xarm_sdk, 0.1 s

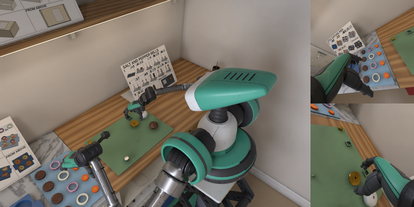R 545 22 64, -1 0 -100, 86 50 -1, 66, tips 15 6 124, 23 87 125, 7 87 125, -10 40 66, -21 39 60. L 342 481 238, 0 0 -100, -96 -26 0, 96, tips 15 12 123, 21 -106 124, 4 -106 125, -13 -107 122, -28 -104 102. Base. Camera -231 654 1037, 52 -55 -65, -73 -69 0
right.set_servo_cartesian([545.1, 22.1, 64.1, -179.4, -0.1, 120.2])
right.set_gripper_position(585)
right.move_thumb(14.7, 6.3, 124.3)
right.move_index(23.5, 87.3, 125.4)
right.move_middle(6.7, 87.5, 125.0)
right.move_ring(-9.8, 40.2, 66.2)
right.move_little(-21.5, 38.6, 59.7)
left.set_servo_cartesian([342.4, 480.8, 238.3, -180.0, -0.2, -74.6])
left.set_gripper_position(850)
left.move_thumb(15.1, 12.0, 123.1)
left.move_index(21.1, -105.7, 124.2)
left.move_middle(4.0, -106.2, 125.3)
left.move_ring(-12.5, -106.9, 121.5)
left.move_little(-28.1, -104.4, 102.2)
base.move(0.0, 0.0, 0.0)

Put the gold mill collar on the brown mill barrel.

right.set_servo_cartesian([545.5, 25.9, 62.3, -179.7, 0.3, 120.1])
right.set_gripper_position(583)
right.move_thumb(14.6, 6.5, 124.3)
right.move_index(23.4, 87.8, 125.5)
right.move_middle(6.7, 87.9, 124.9)
right.move_ring(-9.9, 40.1, 66.0)
right.move_little(-21.0, 39.1, 59.3)
left.set_servo_cartesian([342.1, 480.1, 238.9, -180.0, -0.2, -74.6])
base.move(0.0, 0.1, 0.0)
